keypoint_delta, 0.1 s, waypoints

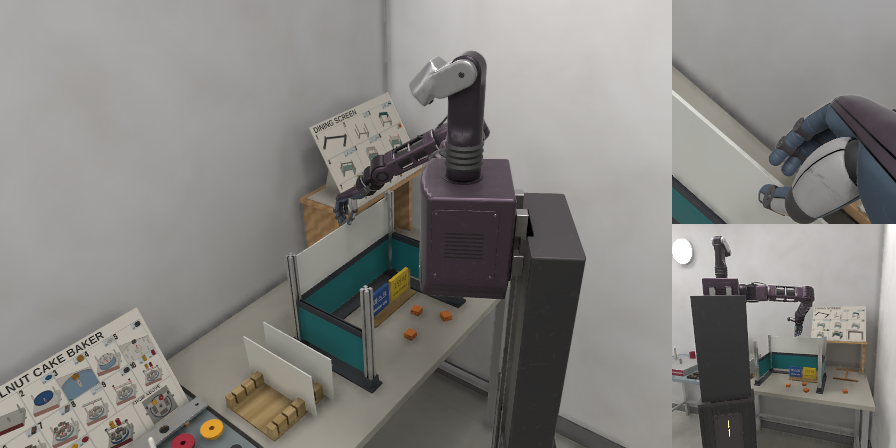R -30 826 1466, -13 98 -12, -85 -5 52, 16, tips 12 25 104, 18 53 105, 4 54 105, -10 54 102, -24 55 92. Base. Camera 1157, -3 50 87, 100 7 0

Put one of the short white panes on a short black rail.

R521460403521500501504501484t500500500i500500500m500500500r500499500l500499499 B500500500
